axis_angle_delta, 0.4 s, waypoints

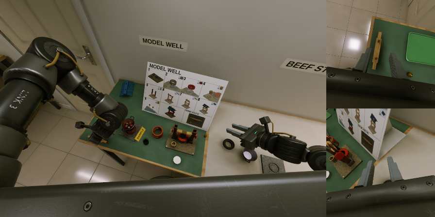R 373 -342 140, 67 43 -60, 54 -84 0, 31. L 399 323 77, 21 53 -82, 93 -36 1, 42. Base. Camera 121 -3 708, 56 -3 -83, -5 -100 0

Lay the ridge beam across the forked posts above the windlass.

right position: 0.0 0.0 0.0
left position: 0.1 2.1 -5.7; rotation: 0.03 0.45 0.89 1.1
base: 0.0 0.0 0.0
